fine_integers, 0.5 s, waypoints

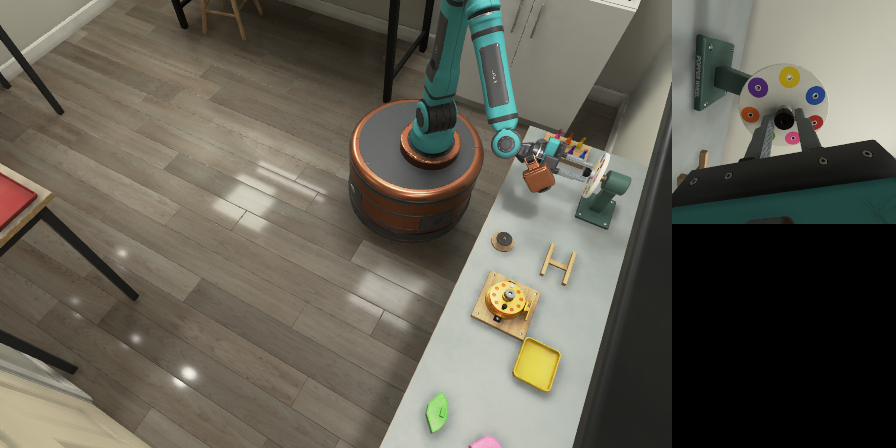R 573 -344 935, 100 -5 0, 3 56 83, 31. Base. Camera 330 -1342 1952, -26 46 -85, 89 45 -3
57263,-34351,93515,7943,14074,7213,3112,0,0,0

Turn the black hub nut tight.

57283,-34329,93466,-2146,15531,-2967,3112,-1,16,4
